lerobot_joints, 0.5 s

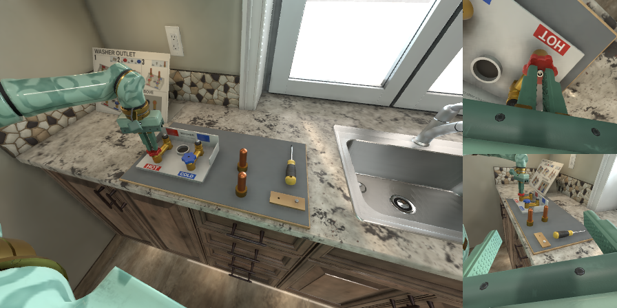R joints 3 40 40 125 -83 100 -90, 340 -293 266, 30 95 -7, 91 -27 31, 110. L joints 113 74 -112 101 -118 100 -158, 442 438 91, 0 0 -100, -46 89 0, 9. Torso joints 343. Base. Camera 140 31 470, 67 27 -69, 38 -93 0
{"right_j1.pos": 3.3, "right_j2.pos": 40.0, "right_j3.pos": 39.9, "right_j4.pos": 124.7, "right_j5.pos": -82.6, "right_j6.pos": 100.4, "right_j7.pos": -90.3, "right_grip.pos": 100, "left_j1.pos": 113.2, "left_j2.pos": 74.4, "left_j3.pos": -111.7, "left_j4.pos": 100.9, "left_j5.pos": -117.6, "left_j6.pos": 100.5, "left_j7.pos": -158.0, "left_grip.pos": 8, "t1.pos": 343.1, "forward.pos": 0.0, "left.pos": 0.0, "turn_left.pos": 0.0}

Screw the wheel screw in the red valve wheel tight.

{"right_j1.pos": 3.3, "right_j2.pos": 40.0, "right_j3.pos": 39.9, "right_j4.pos": 124.6, "right_j5.pos": -82.6, "right_j6.pos": 100.4, "right_j7.pos": -90.3, "right_grip.pos": 100, "left_j1.pos": 113.3, "left_j2.pos": 74.6, "left_j3.pos": -111.7, "left_j4.pos": 101.2, "left_j5.pos": -117.9, "left_j6.pos": 100.2, "left_j7.pos": -158.1, "left_grip.pos": 24, "t1.pos": 343.2, "forward.pos": 0.0, "left.pos": 0.0, "turn_left.pos": 0.0}
